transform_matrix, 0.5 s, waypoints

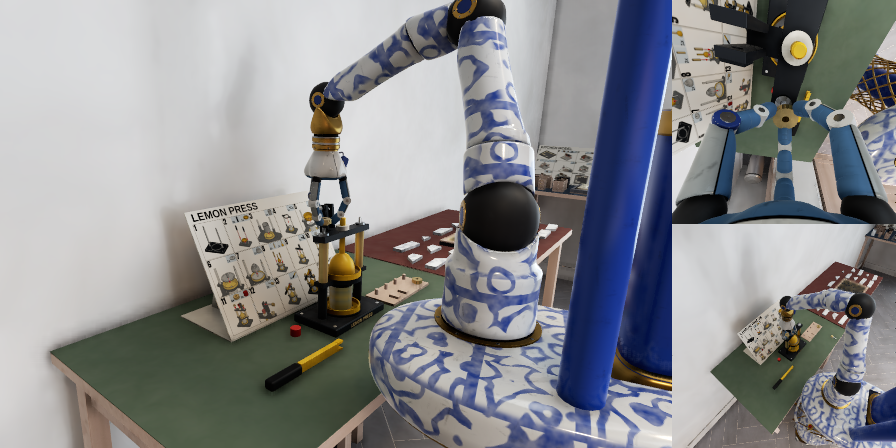R 432 -195 262, 1 0 -100, -84 54 -1, 24, tips 0 -18 147, 18 10 147, -18 11 146. Base. Camera 24 691 493, 38 -89 -24, -92 -40 2
matrix: -0.540 -0.842 0.007 0.432 -0.842 0.540 0.001 -0.195 -0.005 -0.005 -1.000 0.262; gripper: 0.024; thumb: 0.000 -0.018 0.147; index: 0.018 0.010 0.147; middle: -0.018 0.011 0.146
base: 0.000 0.000 0.000

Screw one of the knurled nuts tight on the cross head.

matrix: -0.541 -0.841 0.007 0.434 -0.841 0.541 0.001 -0.194 -0.005 -0.005 -1.000 0.245; gripper: 0.008; thumb: 0.000 -0.010 0.143; index: 0.007 0.003 0.143; middle: -0.009 0.007 0.142
